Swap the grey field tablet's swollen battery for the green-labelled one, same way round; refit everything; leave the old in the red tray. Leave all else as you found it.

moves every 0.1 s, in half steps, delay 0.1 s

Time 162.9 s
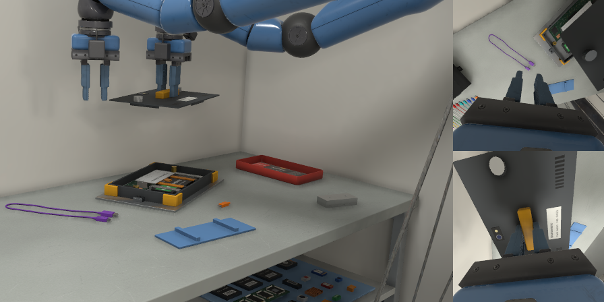C513 R470559639500600500594500466021e545517615 L437556594501600500596499527027e500504547

hold
hold
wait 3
R502500501 L500502500
R502508501e502514501 L502510501e502514501
R502520501e500526500 L502522501e502530501
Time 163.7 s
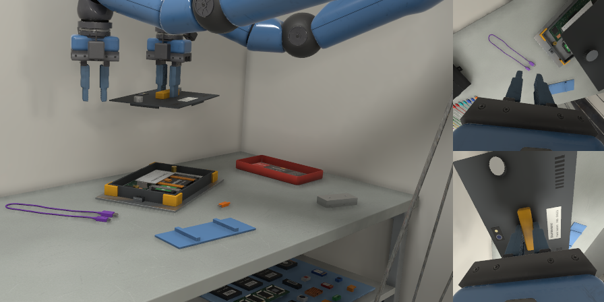C513 R471560639500600500594500466021e545518615 L436557594500600500596499527027e500505547

R501532498e500536500 L500534500e502540501
R500540500e500544500 L498542499e500544500
R500552500e502548499 L501552498e502548499
R500554500e502548499 L501556498e502548499
R501546498e502546501 L500548500e502546501
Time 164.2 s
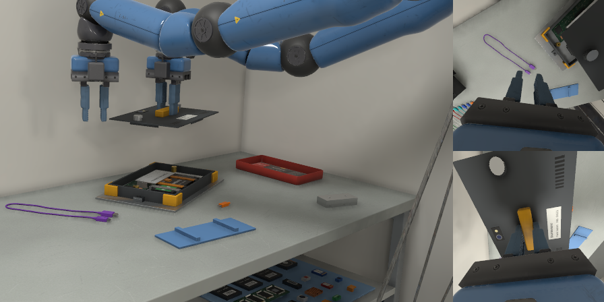C513 R471573639500600500594500466021e545530615 L436571594501600500596499527027e501517547

R502542499e500546500 L502542501e502544501
R502540501e500544500 L502540501e502544501
R500544500e500544500 L502544501e502546501
R500542500e500544500 L500542500e500546500
R501542498e500546500 L500544500e500546500
